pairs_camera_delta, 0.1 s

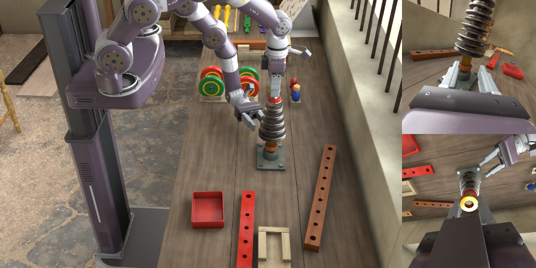R 235 -144 1442, 4 79 61, 8 -61 79, 40. L 213 -32 1630, 35 56 -75, -93 18 -30, 45. Base. Camera 1869, -5 -79 -61

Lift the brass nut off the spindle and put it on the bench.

R: position x=+0 y=-2 z=-1 rotation rx=+0.1 ry=+1.6 rz=+1.3 grip=-39 | L: position x=+0 y=+0 z=+0 | base forward=+0 left=+0 turn_left=+0.0
